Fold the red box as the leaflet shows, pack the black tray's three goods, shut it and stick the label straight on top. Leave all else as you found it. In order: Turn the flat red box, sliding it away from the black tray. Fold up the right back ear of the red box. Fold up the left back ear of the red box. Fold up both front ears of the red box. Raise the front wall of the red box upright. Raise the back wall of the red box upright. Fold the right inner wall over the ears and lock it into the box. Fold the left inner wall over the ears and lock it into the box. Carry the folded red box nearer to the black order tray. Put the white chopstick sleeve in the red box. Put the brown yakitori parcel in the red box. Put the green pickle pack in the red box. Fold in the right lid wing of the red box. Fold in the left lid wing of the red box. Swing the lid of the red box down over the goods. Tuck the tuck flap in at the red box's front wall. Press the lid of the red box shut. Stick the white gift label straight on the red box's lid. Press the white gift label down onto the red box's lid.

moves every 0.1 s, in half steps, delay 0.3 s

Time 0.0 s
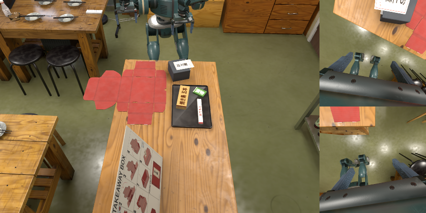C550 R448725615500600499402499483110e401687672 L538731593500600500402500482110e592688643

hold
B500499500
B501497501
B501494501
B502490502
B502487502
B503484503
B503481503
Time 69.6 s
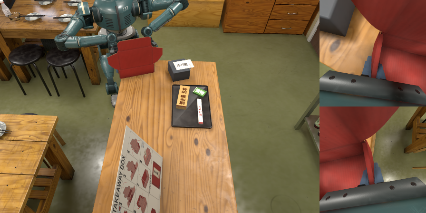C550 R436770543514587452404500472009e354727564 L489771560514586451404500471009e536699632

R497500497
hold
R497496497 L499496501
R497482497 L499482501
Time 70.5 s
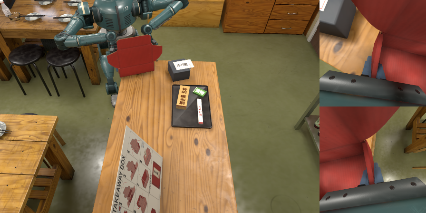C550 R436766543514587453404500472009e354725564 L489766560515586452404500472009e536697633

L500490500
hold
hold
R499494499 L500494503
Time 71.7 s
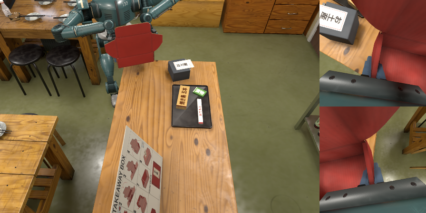C550 R436746543514587453404500472009e354712564 L489746560515586452404500472009e535684636

R497498497
hold
hold
hold
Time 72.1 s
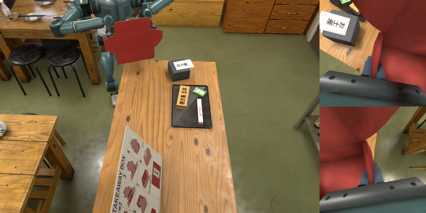C550 R436741543514587453404501472009e354704564 L489741560515586452404501472009e535676635

hold
B500501500
B500503499
B501505498
B501507498
B501509498
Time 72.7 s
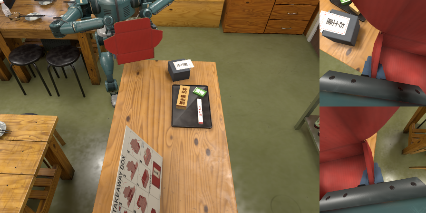C550 R436741543514587453404501472009e354704564 L489741560515586452404501472009e535677635

B501511497
B502514496
B502516496
B502517496
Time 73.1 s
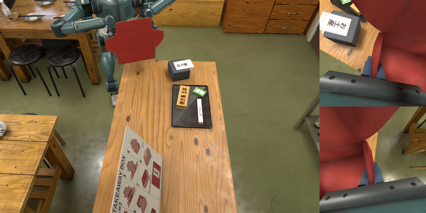C550 R438741544514587453404501473009e357704565 L492741560514586452404501472009e538677635

B503519495
B503521494
B503523493
B503525493
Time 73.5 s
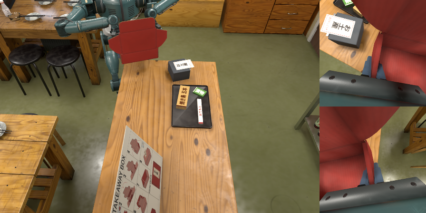C550 R443741545513587452403501474009e362704567 L497741560514586451404500473009e544677635

B504526493
B504528493
B504529492
B504531491
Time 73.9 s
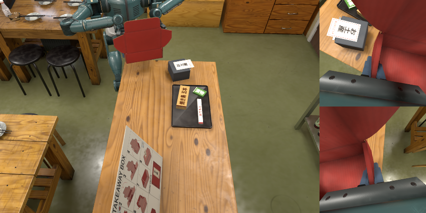C550 R450741546513587452403501476009e369704569 L504741560513586451403501475009e553677634

B504533491
B504534491
B505535490
B505536490
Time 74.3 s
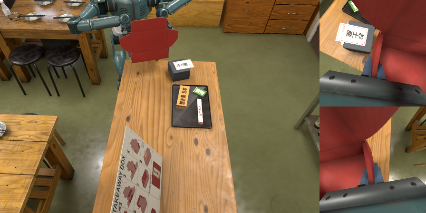C550 R459741547511587452402501478009e379704573 L513741560512586451403501477009e564677633

B505537490
B505538490
B505539489
B506540489
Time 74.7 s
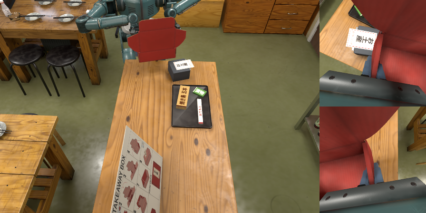C550 R470741548510587452402501481009e391704576 L525741560510586451402501480009e577677632

B506541489
R500500497499500501500 B506541489
R497500497 B505541489
L499500501 B505542488
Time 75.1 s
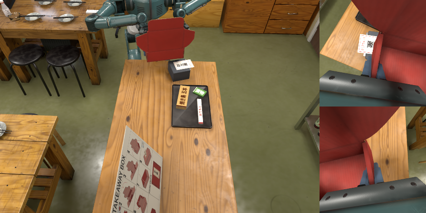C550 R483741550509587451401501484009e404704580 L538741560509586450401501483009e592677629

B506542488
B506543488
B506542489
B506542489
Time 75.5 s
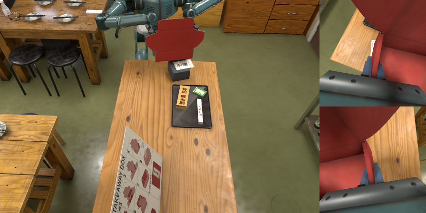C550 R496741550507587451401501487009e419704583 L551741559507586450401500486009e608677627

B506542489
B505542488
B505541489
B506541489
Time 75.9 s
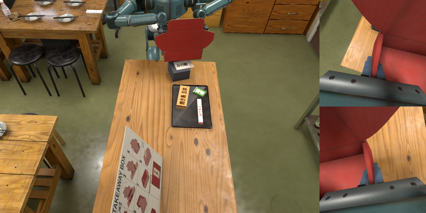C550 R510741551505587451400500490009e433704586 L565741557505586450401500490009e624677623

B506540489
B505540489
B505539489
L500498503 B505538490
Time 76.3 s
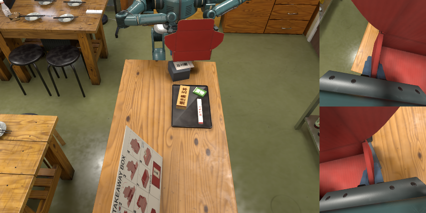C550 R523741551504587451400500494009e448704588 L579741555504586450400500493009e640677619

B505537490
B505536490
B505535490
B505533491
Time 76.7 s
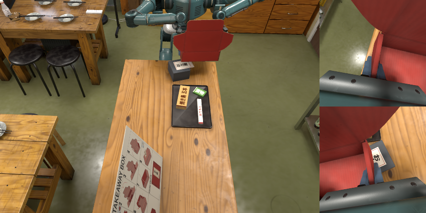C550 R536741550502587451400500497009e462704590 L592741553502586450400500496009e655677615

B504531492
B504530492
B504529492
B504528492
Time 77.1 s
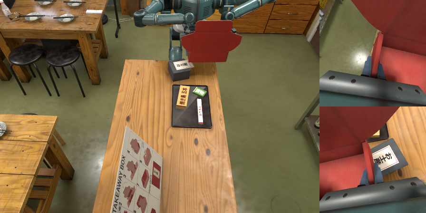C550 R547741549501587451400500500009e474704591 L603741550501586450400500499009e668677611

B503526493
B503524493
B503522494
B503521494
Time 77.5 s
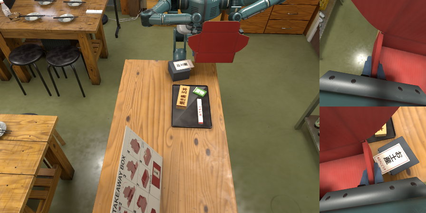C550 R556741548499587451400500502009e485704592 L612741548500586450400500501009e679677607

B502519495
B502517496
B502514496
B502512496
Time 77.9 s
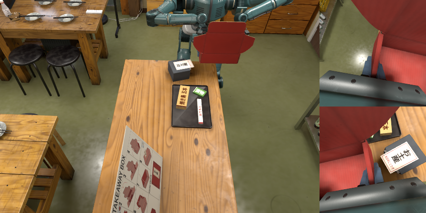C550 R564741547499587451400501504009e493704593 L620741546499586450400500503009e687677604

B501510497
B501509498
B501507498
B501505499
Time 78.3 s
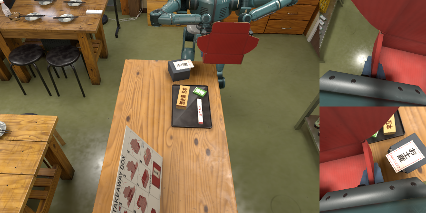C550 R568741547498587451400500505009e498704593 L624741545498586450400500504009e692677601

hold
B500501499
B500502496
B500505493
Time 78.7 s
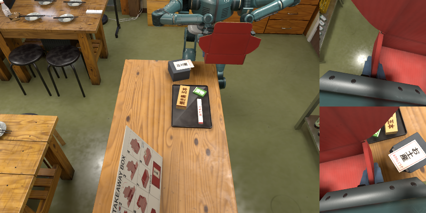C550 R571741546498587451400500506009e501704593 L627741544498586450400500505009e695677600

B500507490
B500510486
B500512482
B500515479
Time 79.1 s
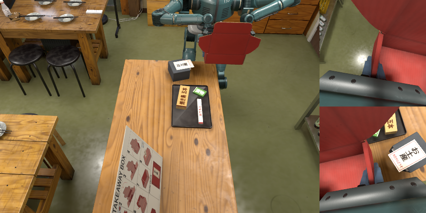C550 R570741547497587451400501507009e501704594 L626741544497586450400500506009e695677599

B500516476
B500519473
B501521469
B501523466
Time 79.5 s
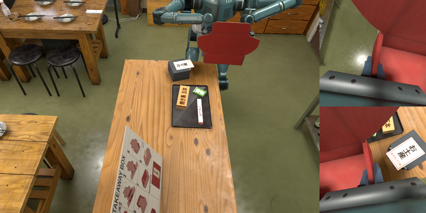C550 R569741548495587451401501511009e502704599 L625741542495586450401500511009e697677595

B501525463
B501527461
B501529458
B501530456
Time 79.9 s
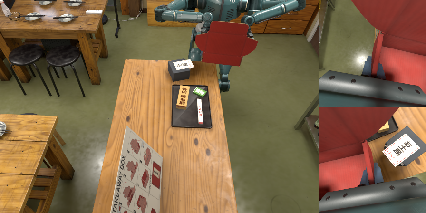C550 R567741550491587452402501520009e505704606 L622741540490586451402500520009e698677585

B501532453
B502533451
B502535448
B502537446
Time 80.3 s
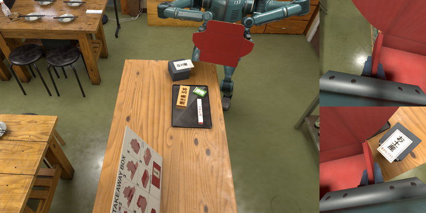C550 R565741554485587453405501532009e510704617 L618741537485586452405500531009e699677573

B502538445
B502539444
B502539442
B502540441
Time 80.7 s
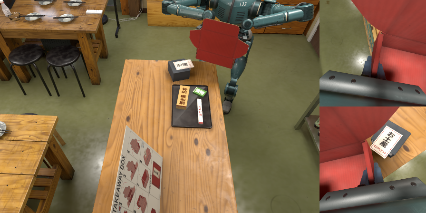C550 R562741558478587456411501545009e517704629 L612741533478586455411500545009e698677557

B502541440
B502542439
B502542439
B503542439
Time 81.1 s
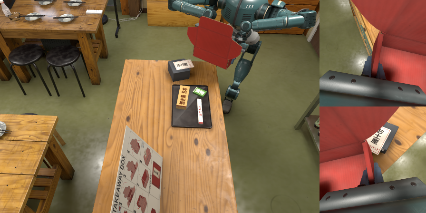C550 R560741564471587460420501560009e527704641 L606741531470586459420500559009e694677540

B503542438
B503541438
B502541439
B502541440
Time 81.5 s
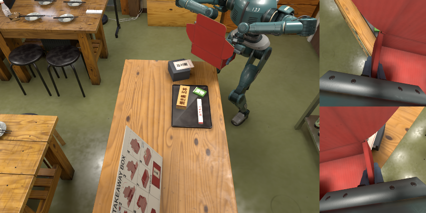C550 R559741570464587466432501573009e541705652 L598741529464586465431500573009e687677523

B502541440
B502541441
B502539443
B502538444
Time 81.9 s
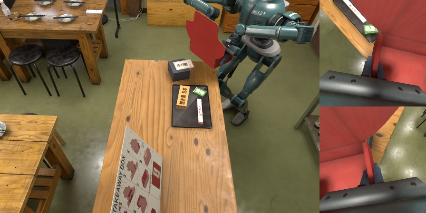C550 R559741576459587473446501584009e556705660 L590741529458586472445500584009e676677507

B502537445
B502537446
B502535448
B501534451
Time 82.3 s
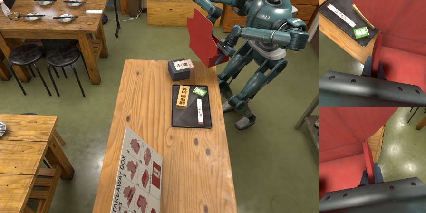C550 R560741582455587480461501592009e571704665 L583741531454586480460500592009e664677494

B501532453
B501530455
B501529458
B501527461
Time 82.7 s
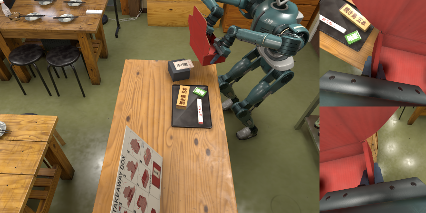C550 R562741587452587487475501597009e585704668 L577741533451586487475500597009e651677484

B501525464
B501523466
B501521469
B500519472
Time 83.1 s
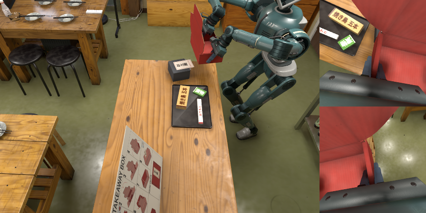C550 R564741590451587493488501599009e597705668 L572741535450586493487500599009e639677478

B500517475
B500515479
B501512482
B500509486
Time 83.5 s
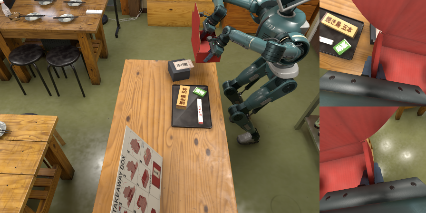C550 R566741593451587498497501600009e606704667 L568741537450586498496500600009e630677474

B500507489
B500505493
B500503496
hold
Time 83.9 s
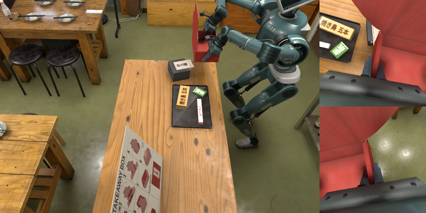C550 R567741595451587501502501600009e611704666 L566741539450586501502500600009e625677472

B500502500
B500504500
B500506500
B501508500
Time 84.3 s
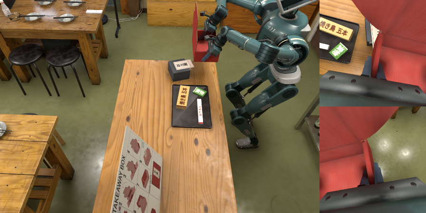C550 R567741595451587501504501600009e613704666 L566741539450586501503500600009e623677472

B501510500
B501512500
B500514500
B500516500
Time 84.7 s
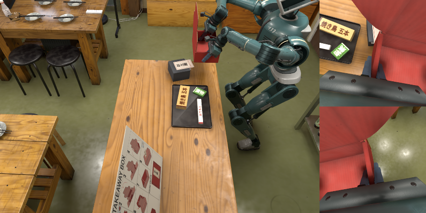C550 R567741593451587501504501600009e612704664 L566741537450586501503500600009e623677469

B501518500
B501519500
B501521500
B501523500
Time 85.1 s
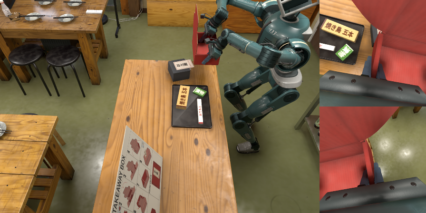C550 R567741587451587501504501600009e612704658 L566741531450586501503500600009e623677464

B501525500
B501526501
B501528501
B502529500
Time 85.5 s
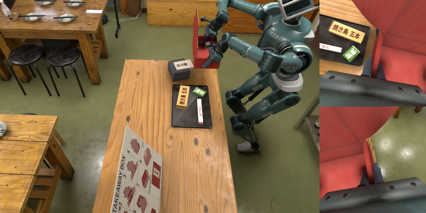C550 R566741579451587501504501600009e612704649 L565741523450586501503500600009e622677455

B502531500
B502532500
B501534500
B501534500
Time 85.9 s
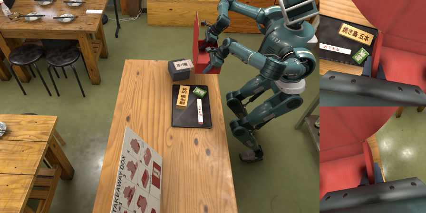C550 R566741567451587501504501600009e611704638 L564741511450586501503500600009e622677443

B501536500
B502536500
B502538500
B502538500
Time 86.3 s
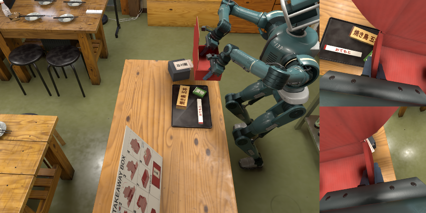C550 R565741553451587501504501600009e610704624 L564741497450586501503500600009e621677429

B502539500
B502540501
B502541501
B502542500
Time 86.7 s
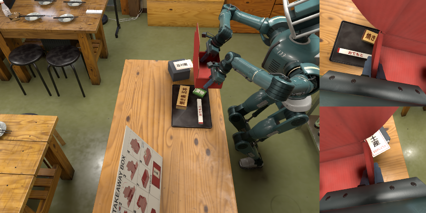C550 R564741537451587501504501600009e609704608 L563741481450586501503500600009e620677414

B502542500
B502542500
B502542500
B502542500
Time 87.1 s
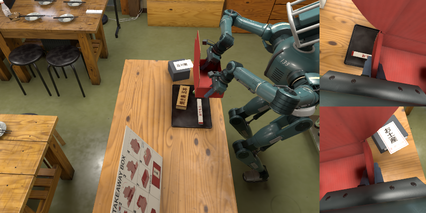C550 R563741520451587501503501600009e608704591 L562741464450586501503500600009e619677397

B502542500
B502542500
B502542500
B502542501
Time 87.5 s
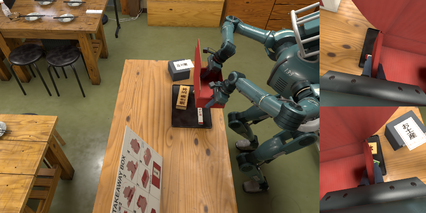C550 R561741502451587501503501600009e607704573 L560741446450586501503500600009e618677379

B501542501
B501542500
B502541500
B502540500
